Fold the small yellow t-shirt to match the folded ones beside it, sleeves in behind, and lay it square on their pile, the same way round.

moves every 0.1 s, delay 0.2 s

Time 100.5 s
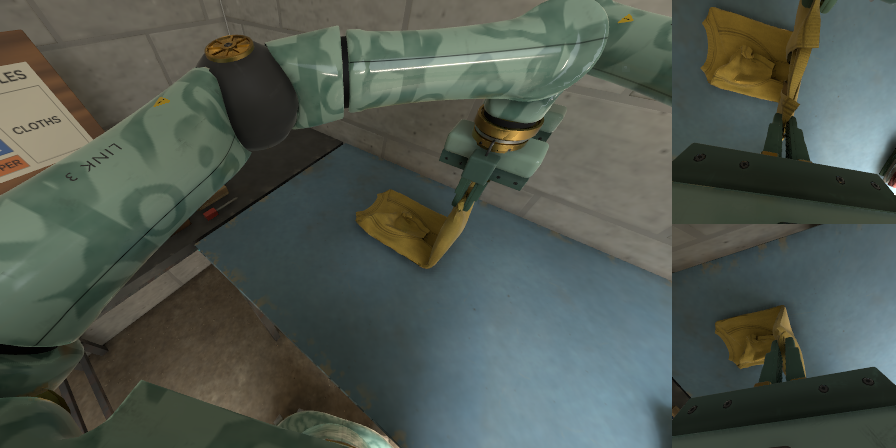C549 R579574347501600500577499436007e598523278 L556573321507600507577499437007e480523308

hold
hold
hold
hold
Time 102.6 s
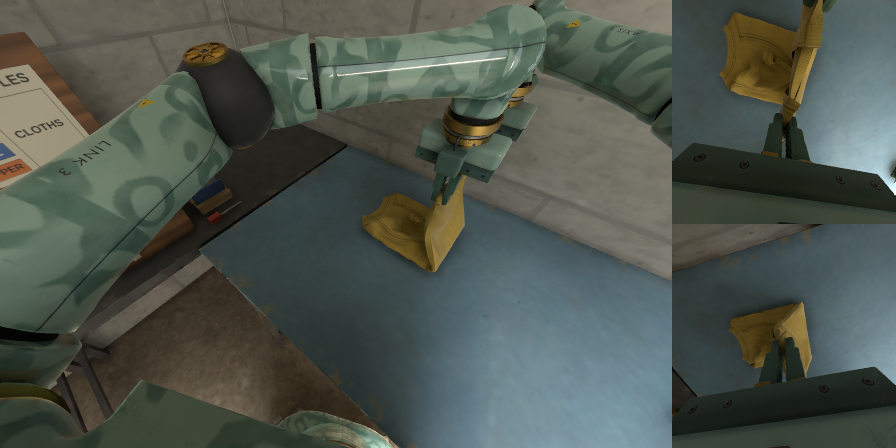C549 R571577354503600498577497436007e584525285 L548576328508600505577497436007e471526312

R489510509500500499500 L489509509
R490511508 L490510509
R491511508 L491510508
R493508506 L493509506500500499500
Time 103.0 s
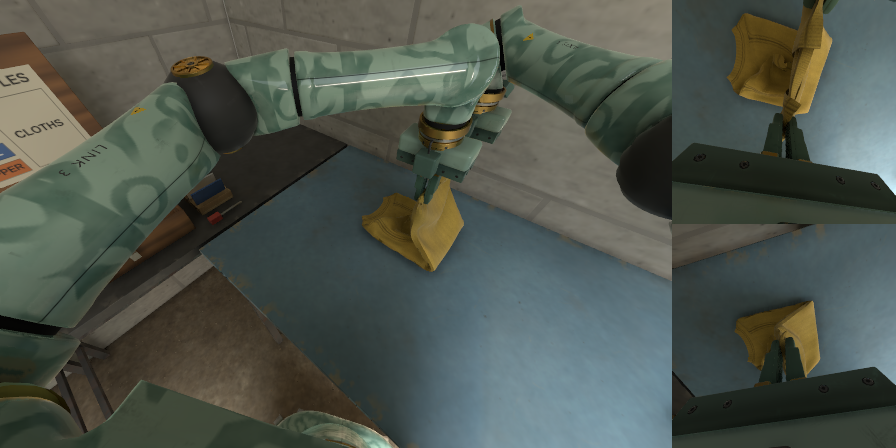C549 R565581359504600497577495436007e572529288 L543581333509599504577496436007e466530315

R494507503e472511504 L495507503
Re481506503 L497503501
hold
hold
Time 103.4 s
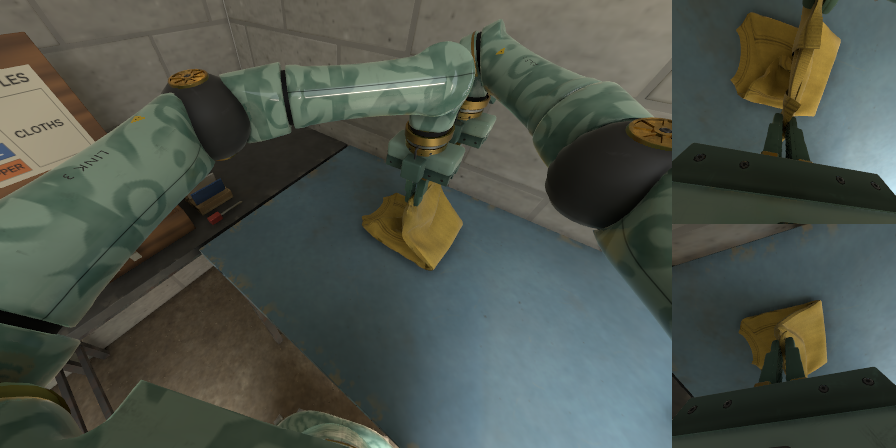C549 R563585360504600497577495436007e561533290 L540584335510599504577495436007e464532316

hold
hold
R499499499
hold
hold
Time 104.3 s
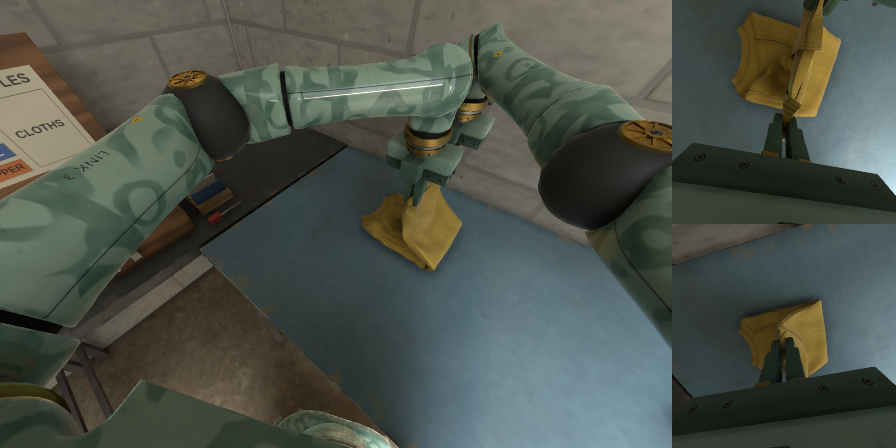C549 R563585361504600497577495436007e560534290 L540584335510599504577495436007e464532316

hold
R501501499e517499499 L500502499
R501504498501500500500 L501504498501500501500
R503506497502500501500 L503506497
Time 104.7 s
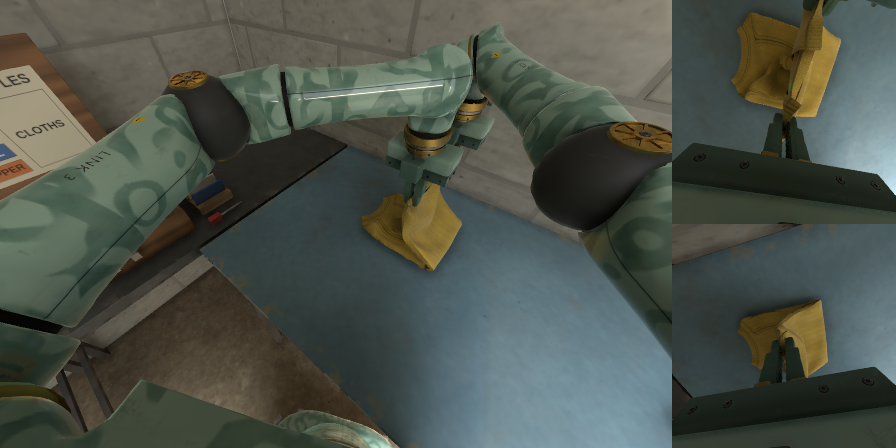C549 R563585361504600497577495436007e563534290 L540585335510599504577495437007e464533316

R503507497502500502500 L503508497501500502500
R503508498 L502508497501500502500
R502507498502500501500 L502508497502500501500
R502506498 L502507497502500501500
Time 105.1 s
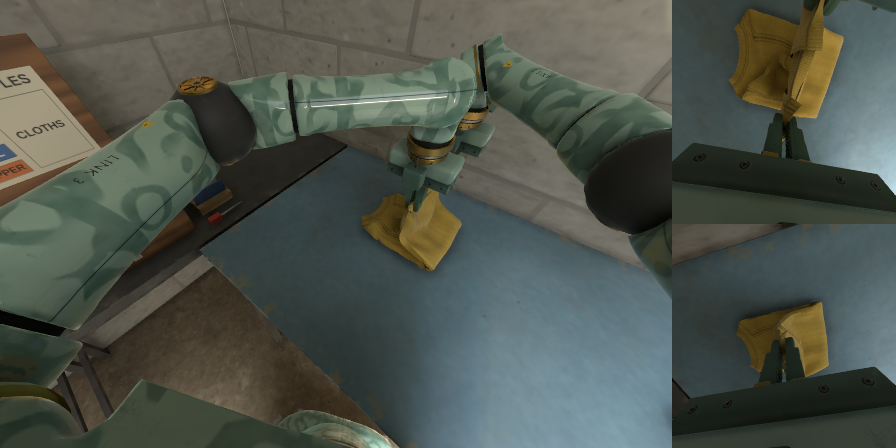C549 R564589360503600499577498436006e574535289 L541588334507600506577498436007e466534315

R502505497501500501500 L502504497
L501502499
hold
hold
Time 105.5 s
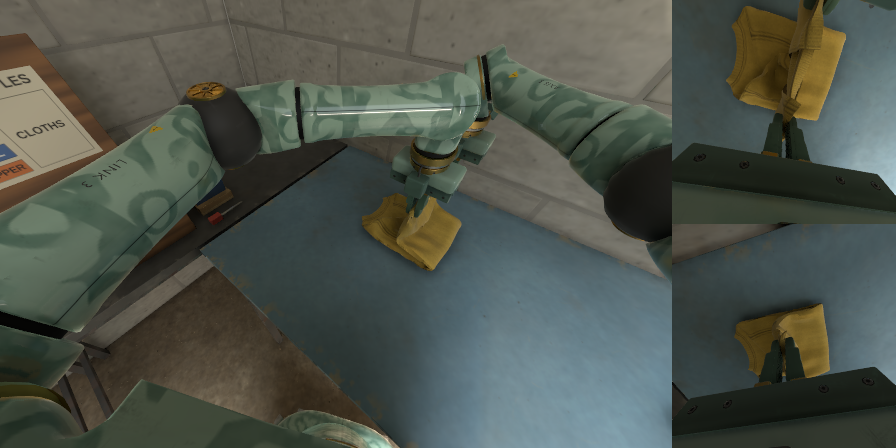C549 R565591359501600501577500436006e579536287 L542591333506600508577500436007e467535315

hold
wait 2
R501500499 L500499498 B500501500
R503500498 L502499497 B501502500
R503499497 L503499497 B502504500
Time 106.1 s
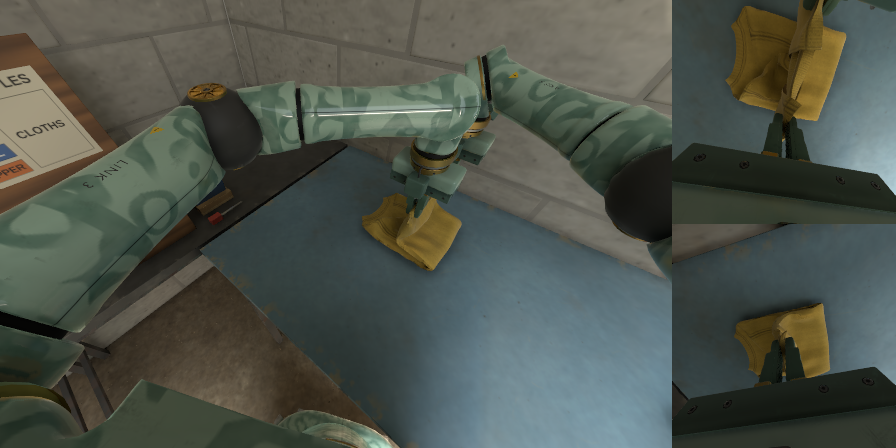C549 R565591359501600501577500436006e579536287 L542591333507600508577500436007e467535315

R504499496 L504500496 B503505500
R505499495 L505500495 B503506500
R507499494 L507499494 B503508500
R508499492 L508499493 B504510500
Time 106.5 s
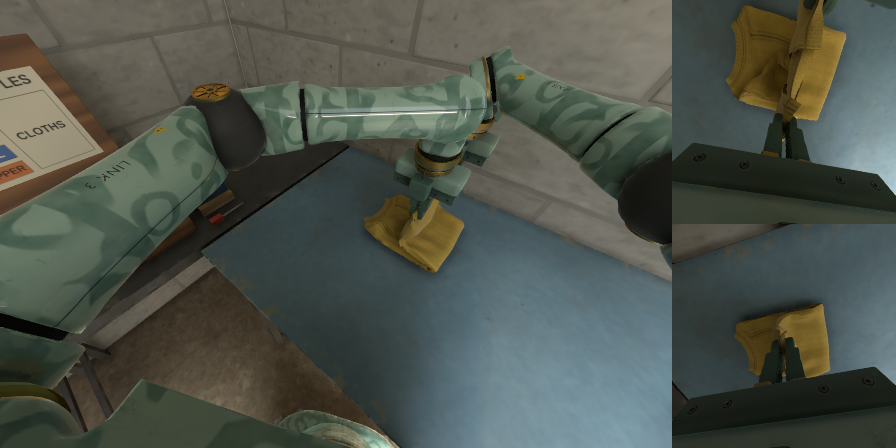C549 R567591357501600501577500436006e583536286 L544591332507600507577500436007e469535314

R509499492 L508499492 B505511500
R510499492 L509500492 B506511500
R510499491 L510499491 B506512500
R511499490 L512499490 B506514500
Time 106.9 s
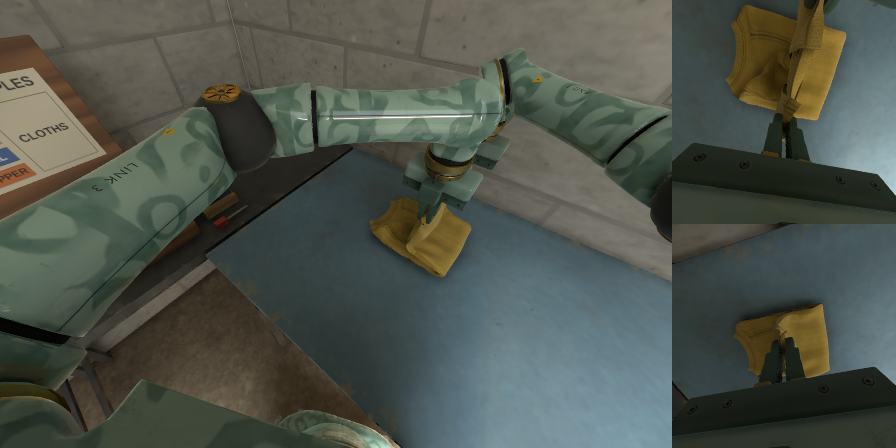C549 R571591354501600501577500436006e590536284 L548591328507600508577500436007e473535313

R511499490 L511499490 B506514500
R512499490 L511499490 B507514500
R512500490 L512500490 B507514499
R512500490 L512500490 B507515499
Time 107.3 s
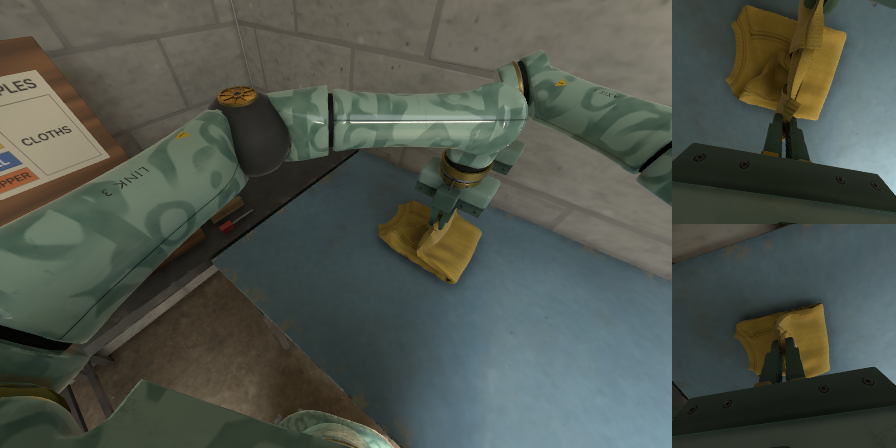C549 R576591350501600501577500436006e597536280 L553591324506600508577500436007e478535311

R512499489 L512499489 B507515500
R511499490 L511499490500500500500 B507514500
R512499490 L511499490 B506514500
R512499491 L511500490 B506513500
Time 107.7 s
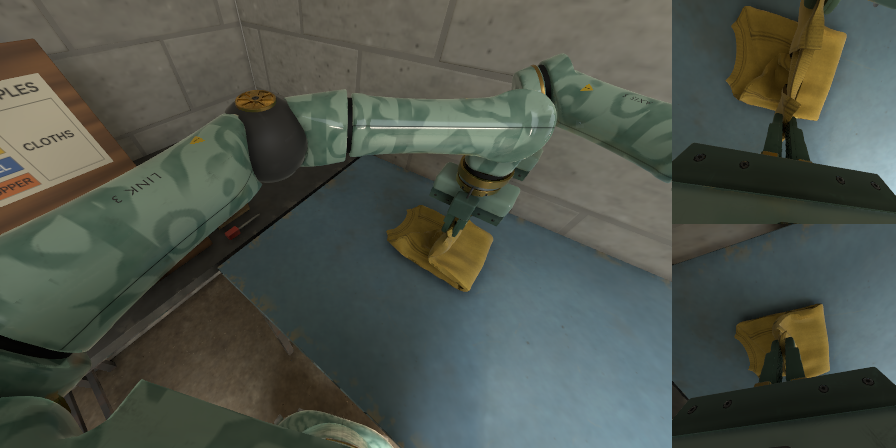C549 R582591345501600501577500436006e604536276 L559591319506600507577500436007e484534307

R509499491 L510499491 B506512500
R509500492 L510499492 B505512500
R509500492 L509499492 B505511500
R508499493 L507499492 B505509500
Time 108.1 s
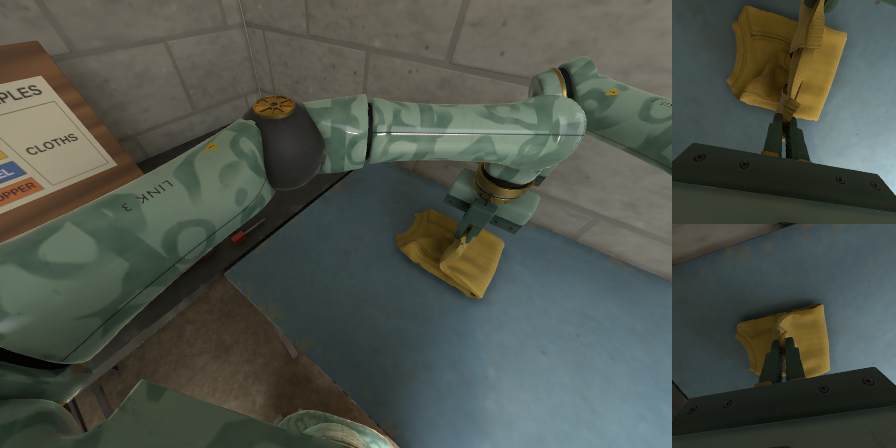C549 R586591342501600501577500436006e608536273 L563591316506600507577500436007e488535304

R506499494 L506500494 B504508500
R505499495 L506500495 B503507500
R504499496 L504499496 B502505500
R503499497 L502499497 B502503500
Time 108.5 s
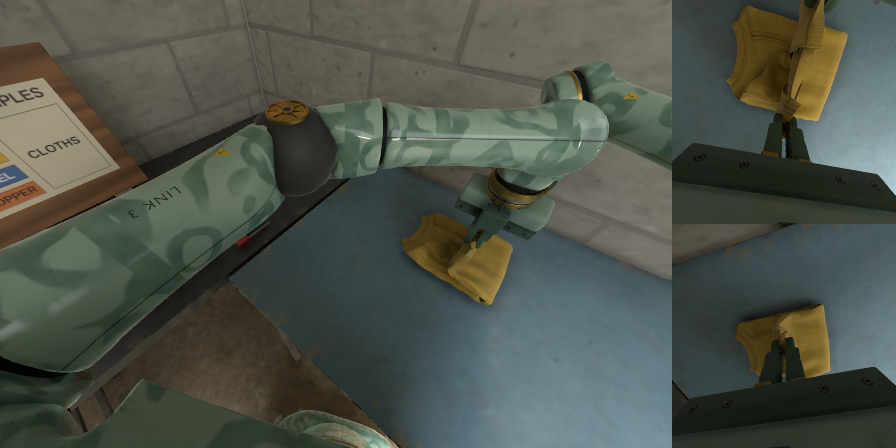C549 R589591339501600501577500436006e611536270 L566591314506600507577500436007e491535302

B501502500
R501500499 L501500499
hold
hold
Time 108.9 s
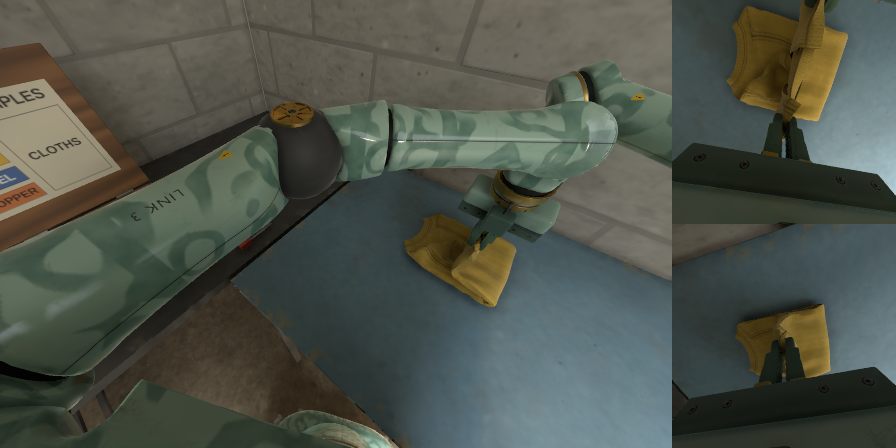C549 R590591339501600501577500436006e612536269 L567591313506600507577500436007e491535302

hold
hold
hold
B501501500
B504507500
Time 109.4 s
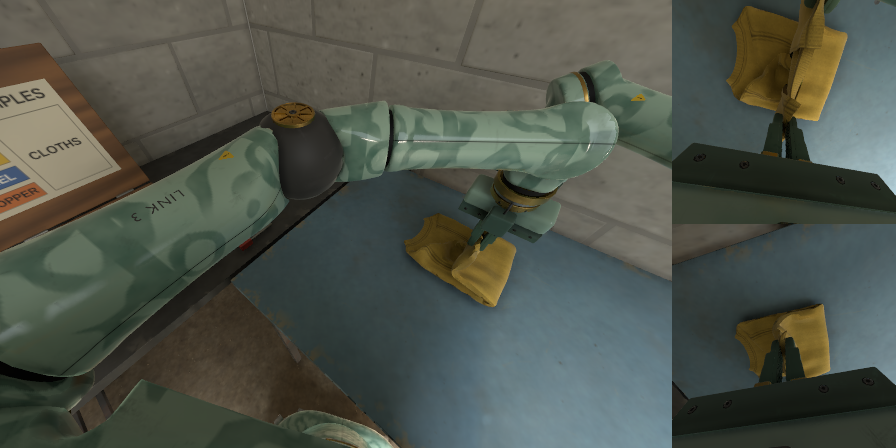C549 R590591339501600501577500436006e612536269 L567591313506600507577500436007e491535302

B508515500
B510519500
B510518500
B506511499
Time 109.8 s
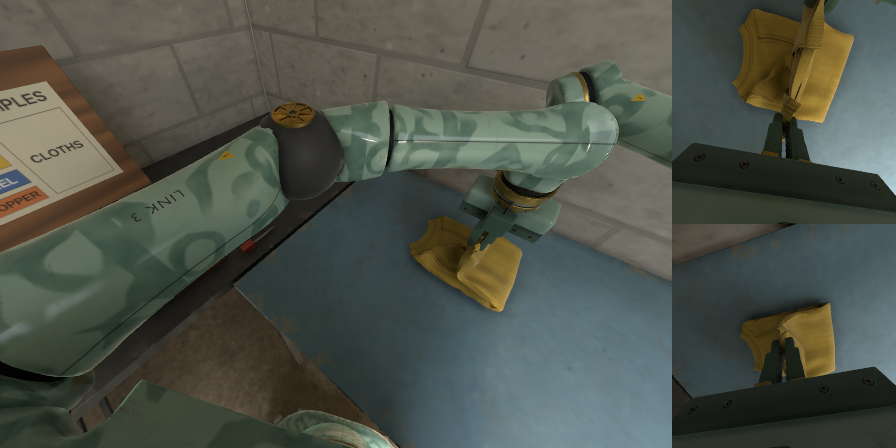C549 R590591339501600501577500436007e612536269 L567591313506600507577500436007e492535301

hold
hold
hold
hold
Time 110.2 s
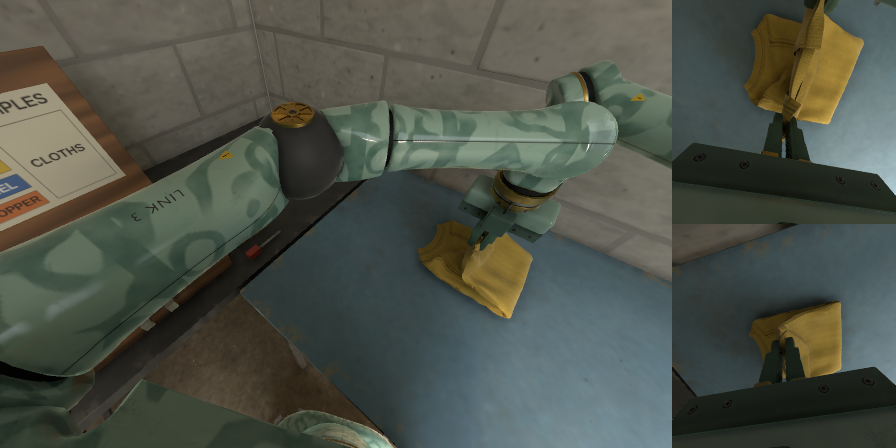C549 R590591339501600501577500436007e612536270 L567591313506600508577500436007e491535302

hold
hold
hold
hold
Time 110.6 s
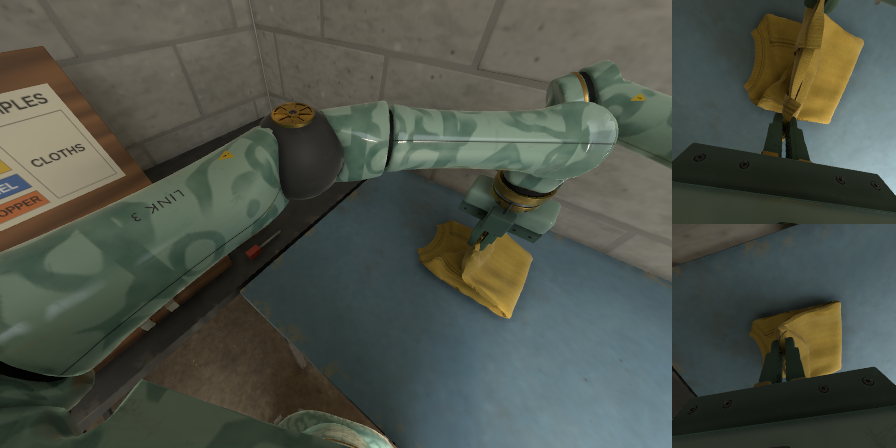C549 R590591339501600501577500436007e612536269 L567591313506600507577500436007e491535302

hold
R498502500 L498502500
R497504502499500499500 L497504501499500499500
R495507503498500498500 L495507503498500498500
R494508503498500498500 L494508504498500497500
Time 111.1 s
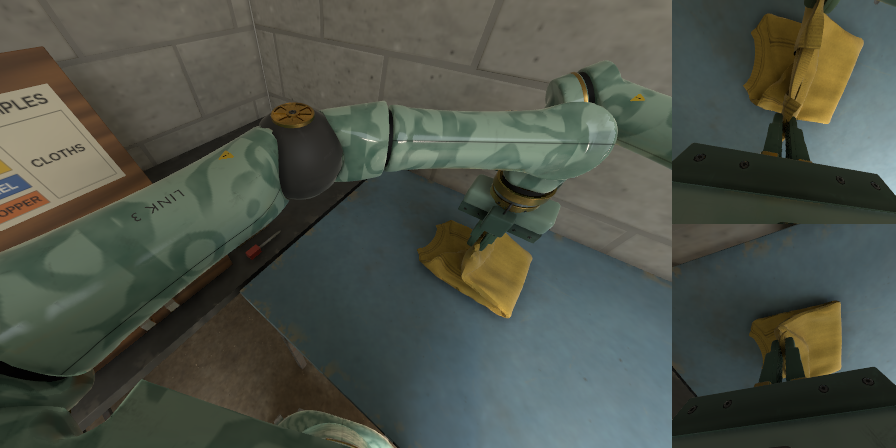C549 R590592339501600501577500436007e611536270 L567591313506600507577500436007e490535303

R494510503498500498500 L494510503498500497500
R494511504498500497500 L494511503498500498500
R494512504498500497500 L494512504498500498500
R494513504497500497500 L493513505497500497500
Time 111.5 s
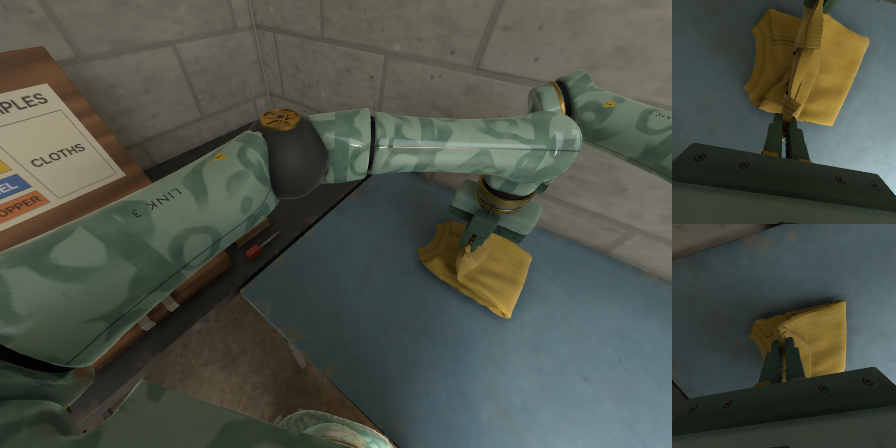C549 R587597341505600497577494436006e606538274 L564596315511599504577494436007e486539306

R494514503497500497500 L494514503497500496500
R494514503497500497500 L494514503497500497500
R495514503498500497495 L495514503498500497500
R495514503498500497500 L496514503498500497500
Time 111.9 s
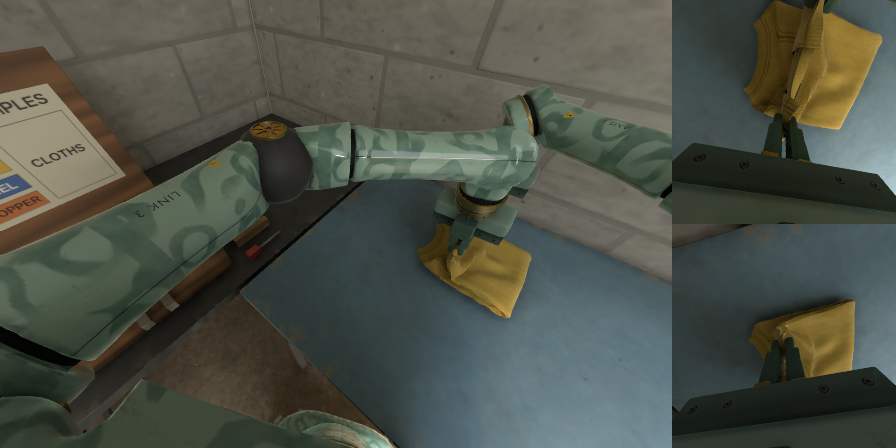C549 R585603342509599492577488437006e600540278 L562602317515599500577488437007e481544309

R496514502498500497500 L496514502498500497500
R496513502 L496513502498500498500
R497512501499500498500 L497512502498500498500
R498511501499500498500 L498510501
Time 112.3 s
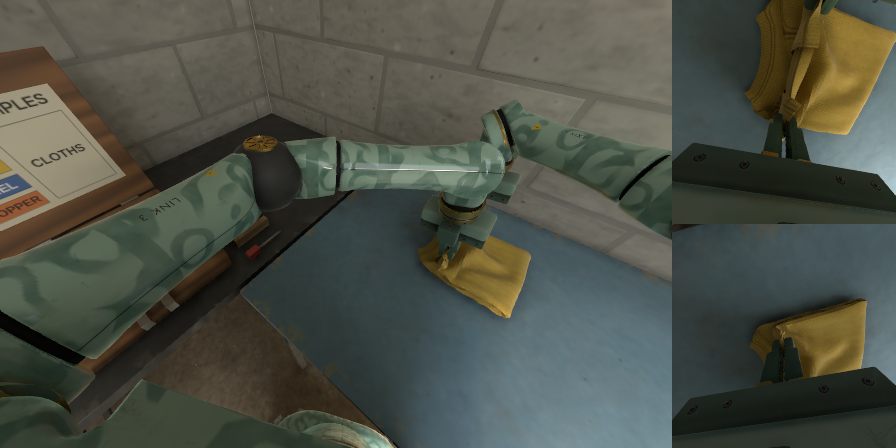C549 R583609344513599489576483437004e595544281 L560608318519598497576483437007e478549310

R497509501499500498500 L498509500499500498500
R498506500499500498500 L499507500
R499503500
hold
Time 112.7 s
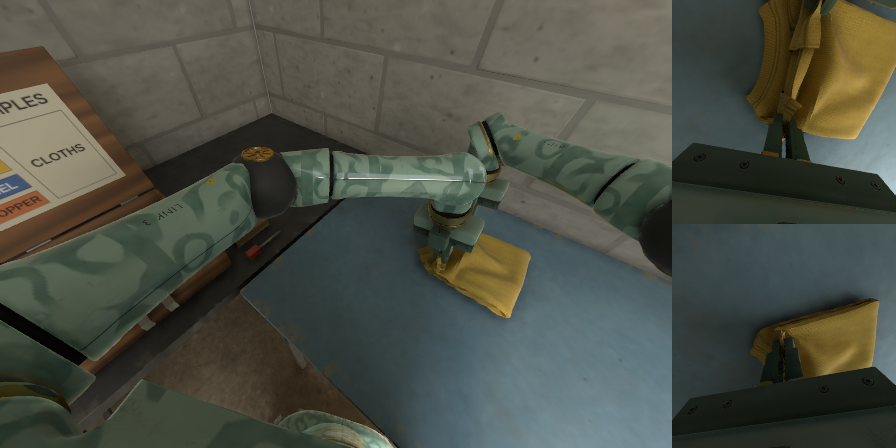C549 R582614344516598487575480437004e591546283 L559613319522597495576480438007e476553310

hold
hold
R499499500500500501510 L498500501500500500505
R498500502 L497500502500500501508
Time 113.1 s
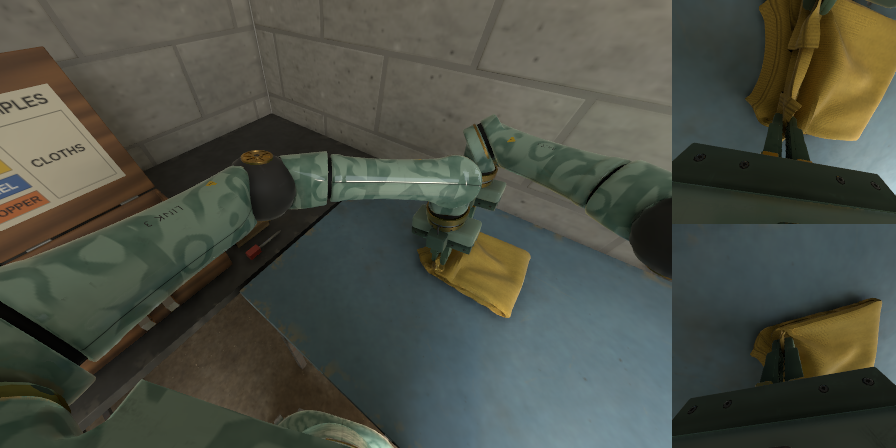C549 R582614345516598487575479438004e591546283 L559614319522597495576480438007e476553310

R497500502 L496500502501500501500
R497499502501500501507 L497500502501500501507
R497499502 L497499501
R497500502501500501507 L497499501501500501507
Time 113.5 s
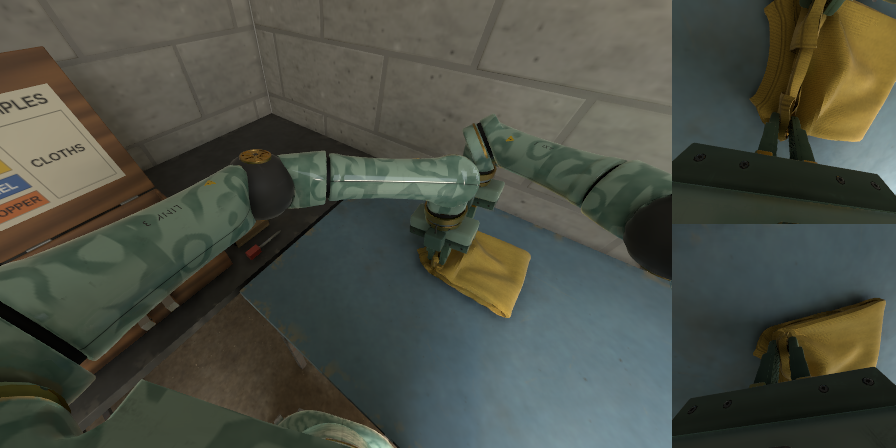C549 R581614346515598488576481438021e590546283 L558614320521598495576481438022e475553310

R496500502501500501500 L496500502
R497499502501500501507 L496500502501500501507
R497499502501500501500 L497500501
R497500502501500501508 L497500501501500501507
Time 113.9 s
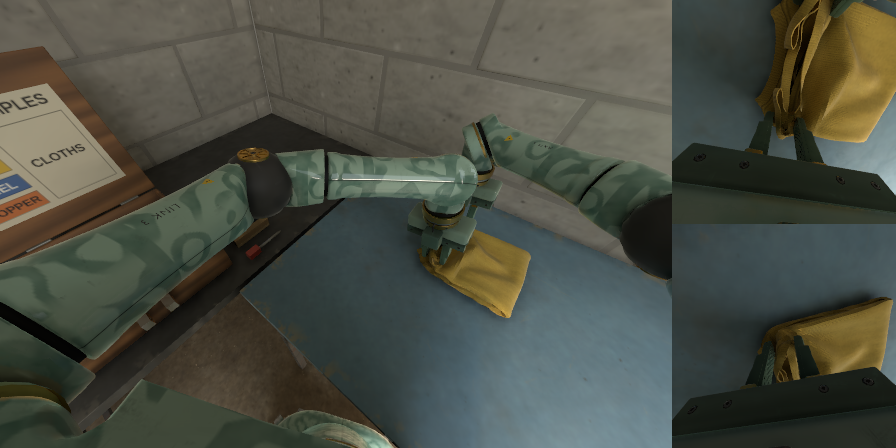C549 R580614347513599489576483437035e589547284 L557614321519598497576483437036e474552311

R497500502501500501500 L497500502
R498500502501500501507 L497499502501500501507
R498499502 L496499501
R497499502501500501500 L497500501501500501500
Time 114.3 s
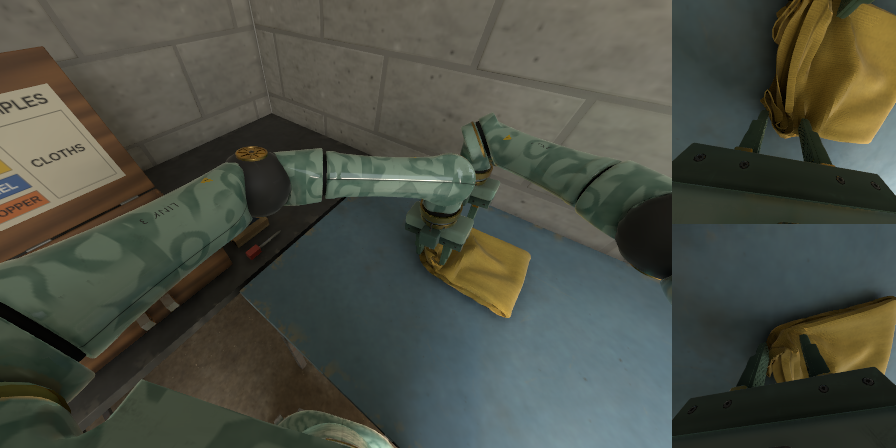C549 R579615348512599490576485437050e589547284 L555614322518598498576485437050e474552311

L498500501
hold
hold
R500499500
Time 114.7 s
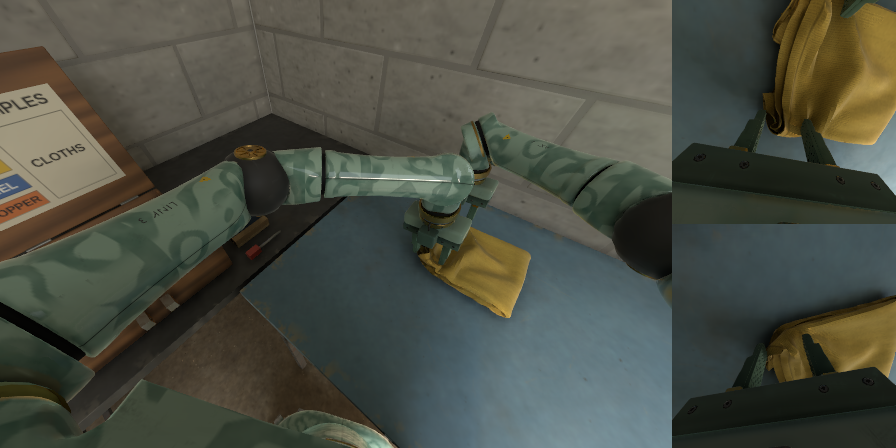C549 R578615349511599491576486437050e588547284 L554614322517598499576486437050e473552311

hold
R500500500
R500503500 L500502500
R499506499500500500503 L500506500500500500503
R499507499 L500508499
R499509500 L500509499
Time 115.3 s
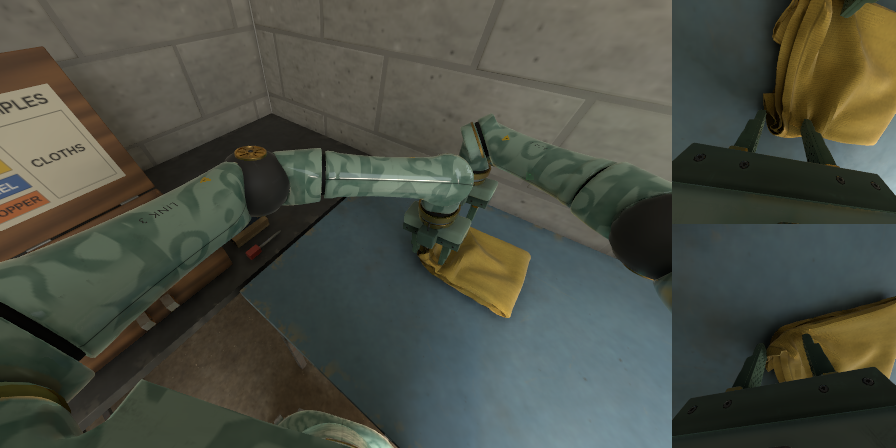C549 R578616349511599491576486437053e588548284 L554615322517599499576486437053e474553311

R499509500 L500509500
R499509500 L500507500500500501500
R499508500 L500504500
R499507500 L500504499500500500503
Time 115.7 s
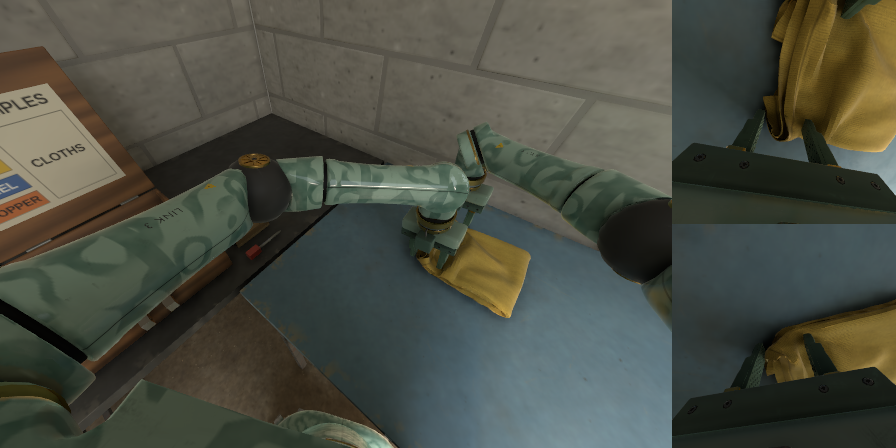C549 R578620349511599491576486437053e586551284 L555619322517599498576486437053e475555310

L500504500
R499505499499500500503
R499505499499500500503
R499504500
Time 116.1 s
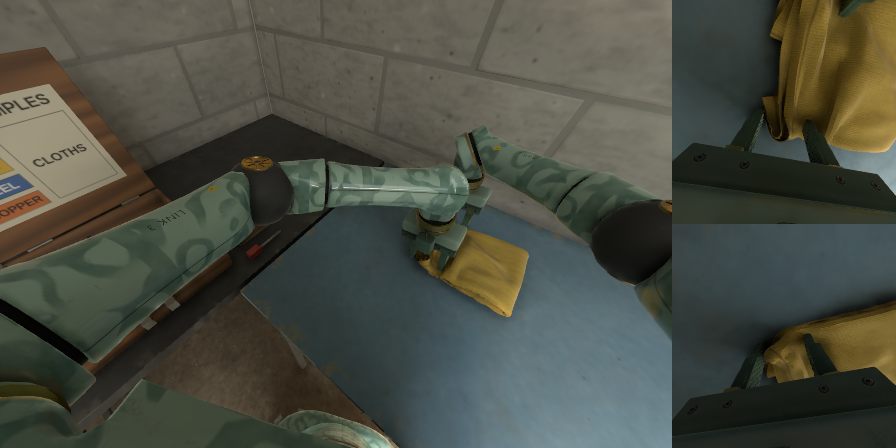C549 R578621349511599491576486437055e586551285 L555620323517599498576486437055e475555311

hold
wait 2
R498504500500500501490 L499503501500500500490
R498503500
R499503500 L499503501
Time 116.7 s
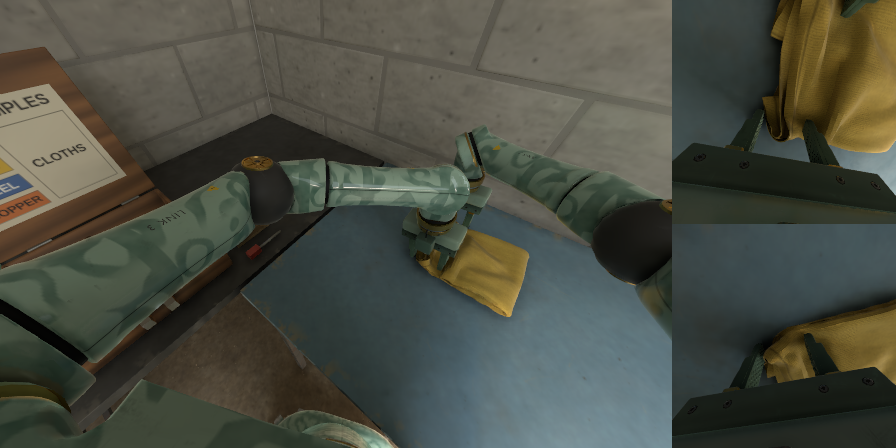C549 R578620349511599491576486437055e586551285 L555620323516599499576486437055e475555311

hold
R500503500500500500490 L499503501500500500490
hold
hold
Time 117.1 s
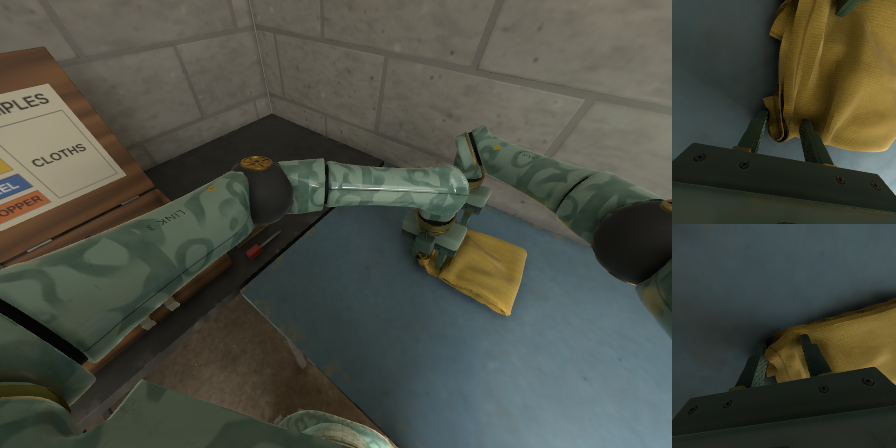C549 R577620349511599491576486437036e585551285 L555620322517599498576486437036e474555311

L499504501
R499504500500500501490 L499504501501500501490
L499503501501500501490
R499504501
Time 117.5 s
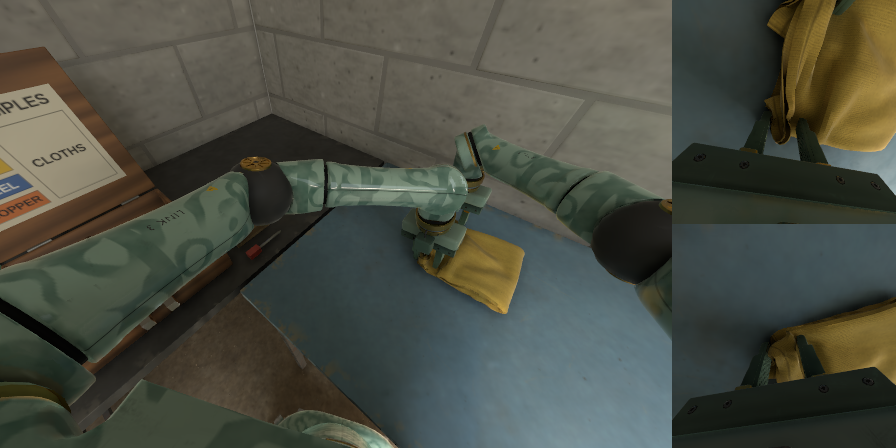C549 R578620349511599491576485437027e585551285 L555620322518598498576485437027e474555311

hold
R499504500500499500490 L499504502500500501490
R499503500 L499504502500500501490
L498504501
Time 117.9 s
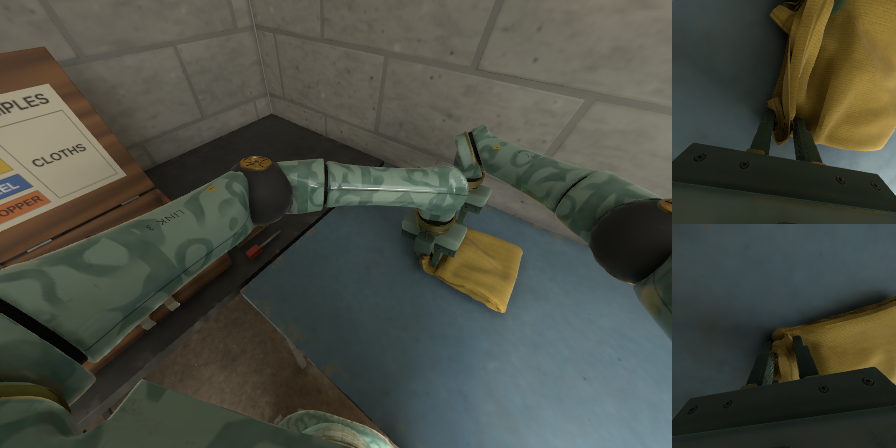C549 R578620349512599491576485437018e585551285 L555619323518598498576485437018e475555311

hold
R499504500500500501491 L499504502501500501491
hold
L498504501
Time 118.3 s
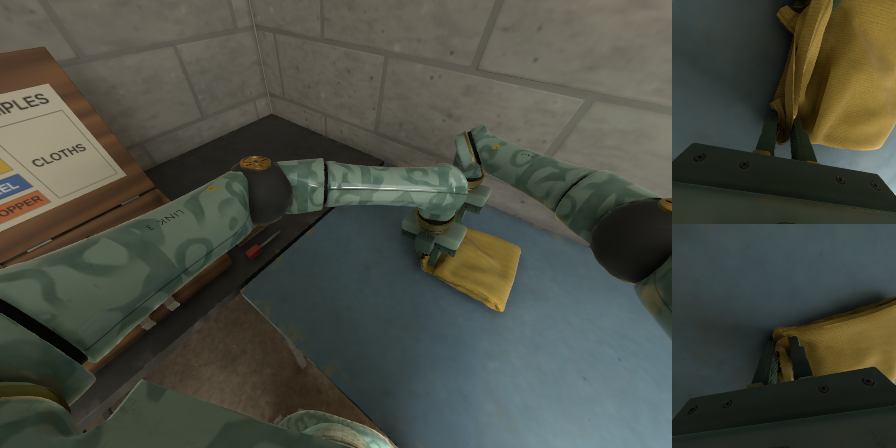C549 R577620349511599491576485437011e585551285 L555619322518598498576485437012e474555311

hold
R499503500500500501495 L499504502501500501494
R500503500500500501495 L499504501500500501494
R500504500 L499504501
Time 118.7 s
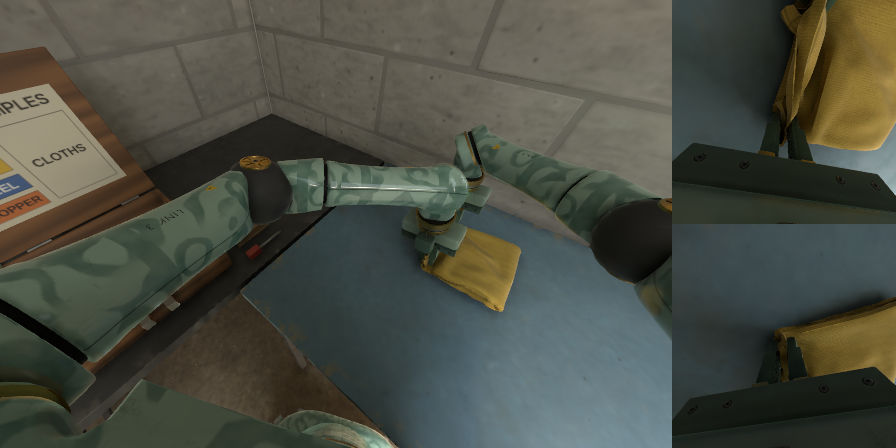C549 R577620349511599491576486437008e585551285 L555619322518598498576485437008e474555311

hold
hold
L498503501
hold
L499504501
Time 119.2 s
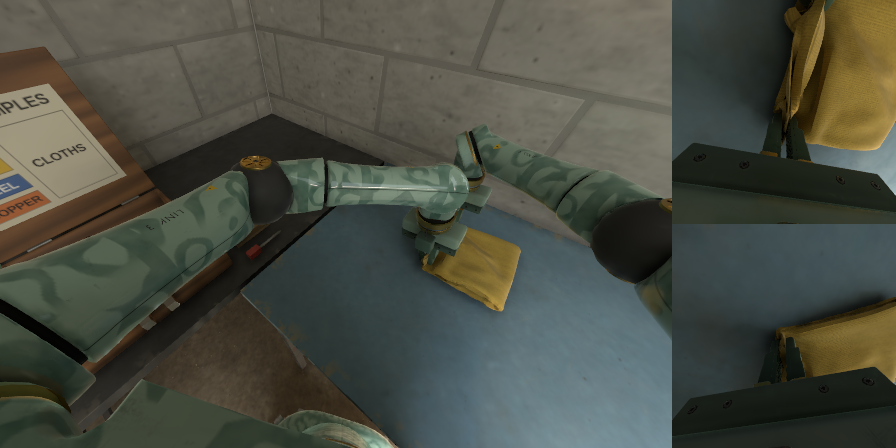C549 R577620349510599491576486437008e585551285 L555619322517598498576485437008e474555311

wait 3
R500503500 L499503501
R501500500 L500500500
R501496499 L500496500501500501500
R502490498501500500500 L501491499
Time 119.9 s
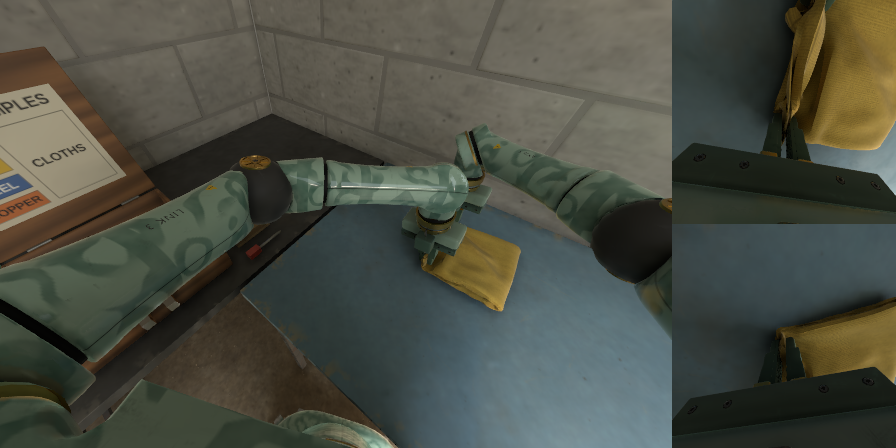C549 R577620349510599490576486437007e585550285 L555619322517598498576485437008e474555311

R503486498 L502486498
R502483498 L502483497
R502482497 L502482497
R503482497 L502482497
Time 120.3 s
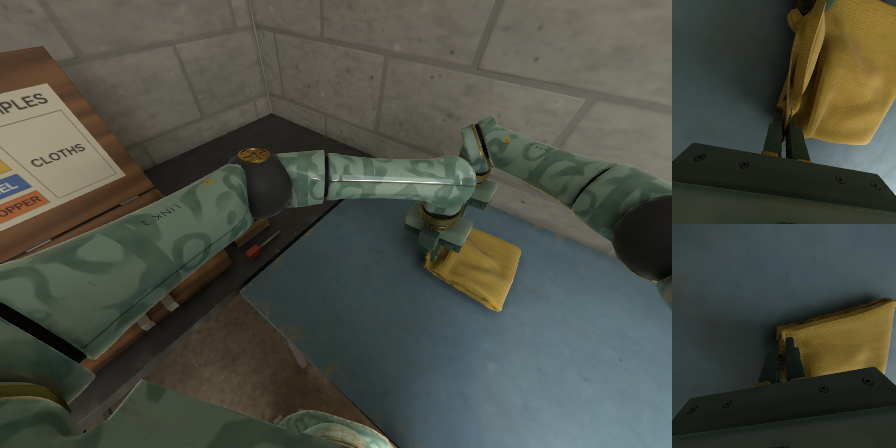C549 R578614348510599491576486437007e589547284 L555613322517599499576486437007e475551311

R503482497 L503482497
R503483498500500499500 L502483498
R501485498 L502485498500500501500
R501487498 L501488498
